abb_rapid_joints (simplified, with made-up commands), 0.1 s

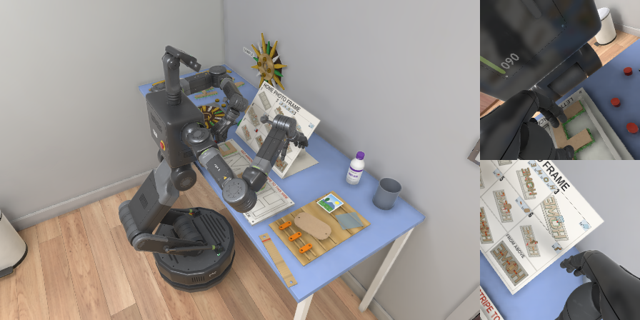R joints 107 96 -75 120 100 -79 6, 353 -400 207, 0 0 -100, 94 34 0, 96, tips 15 -12 123, 21 106 124, 4 106 125, -13 107 122, -28 104 102. L joints 94 8 -89 111 128 -83 -79, 199 -40 84, 0 0 -100, 100 -1 0, 34, tips 15 -22 124, 24 -71 126, 6 -72 125, -10 -41 66, -21 -39 59. Torso joints 274. Base. Camera -369 -1183 1068, 39 64 -66, 86 -52 0
T_ROB_R: MoveAbsJ [107.1,96.0,-74.8,119.7,99.8,-79.3,6.1], v10, fine, tool0;
T_ROB_R: g_MoveTo 96.0;
T_ROB_R: Set_thumb [15.0,-12.1,123.1];
T_ROB_R: Set_index [21.1,105.7,124.2];
T_ROB_R: Set_middle [4.0,106.3,125.3];
T_ROB_R: Set_ring [-12.5,106.7,121.6];
T_ROB_R: Set_little [-28.2,104.4,102.2];
T_ROB_L: MoveAbsJ [94.3,7.6,-88.8,110.6,127.9,-82.8,-79.4], v10, fine, tool0;
T_ROB_L: g_MoveTo 34.4;
T_ROB_L: Set_thumb [14.8,-22.2,124.5];
T_ROB_L: Set_index [23.8,-71.3,125.7];
T_ROB_L: Set_middle [6.2,-72.0,125.2];
T_ROB_L: Set_ring [-10.0,-40.7,66.2];
T_ROB_L: Set_little [-21.2,-39.3,59.3];
Set_torso [274.3];
Set_base [0.0,0.0,0.0];

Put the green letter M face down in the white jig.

T_ROB_R: Set_thumb [14.9,-12.0,123.1];
T_ROB_R: Set_ring [-12.6,106.7,121.6];
T_ROB_L: MoveAbsJ [94.4,8.8,-89.0,111.2,128.0,-82.5,-79.3], v50, fine, tool0;
T_ROB_L: g_MoveTo 36.8;
T_ROB_L: Set_thumb [14.8,-19.8,124.5];
T_ROB_L: Set_index [23.8,-73.8,125.6];
T_ROB_L: Set_middle [6.2,-74.5,125.1];
T_ROB_L: Set_ring [-10.0,-40.7,66.4];
T_ROB_L: Set_little [-21.6,-39.3,58.6];
